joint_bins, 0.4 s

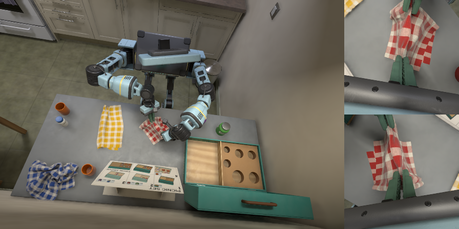R joints 151 24 -93 106 -93 75 41, 550 -18 130, 43 20 -88, 66 -73 16, 7. L joints 150 11 -116 49 -32 89 -107, 629 60 128, -24 -40 -88, -67 73 -15, 2. Torso joints 226. Base. Camera 973 3 1111, -44 10 -90, -6 99 13

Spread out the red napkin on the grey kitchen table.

138 122 137 121 130 146 122 11 140 132 127 129 139 127 124 0 128 128 128 128
